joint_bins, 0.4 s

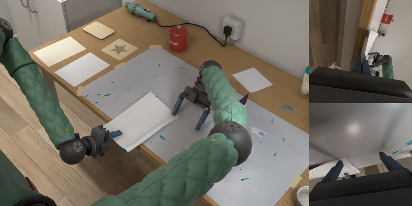R joints 77 2 -100 48 115 -104 47, 817 93 18, -67 -5 -74, 2 -100 5, 110. L joints 76 52 -132 133 -27 -86 29, 586 231 6, 94 0 -34, 34 0 94, 2. Torso joints 666. Camera 36 -527 1070, 50 51 -70, 71 -70 0

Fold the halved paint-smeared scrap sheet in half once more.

128 128 128 128 128 128 128 254 131 139 148 137 173 151 104 0 128
